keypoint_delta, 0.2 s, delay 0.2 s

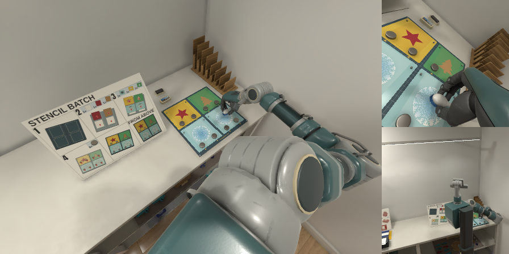R 180 607 493, 1 100 0, -61 0 79, 15, tips 16 28 124, 26 59 126, 6 57 125, -10 43 56, -22 42 51. Base. Head -49 57. Camera 674, 0 84 54, 100 0 0

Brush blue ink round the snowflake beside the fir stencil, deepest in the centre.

R501531500490499512508499488t505516495i496484494m500498499r500500500l501500501 B500500500
